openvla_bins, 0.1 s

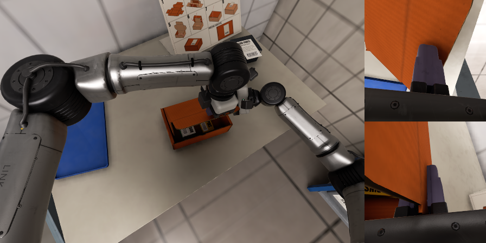R 126 -69 614, -94 10 33, -24 -88 -42, 9. L 90 -34 497, 0 41 91, 35 85 -39, 0. Base. Head -6 66. Camera 677, 0 -41 -91

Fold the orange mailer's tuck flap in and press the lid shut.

128 128 128 128 128 128 0 129 133 133 128 128 128 0 128 128 128 128 128
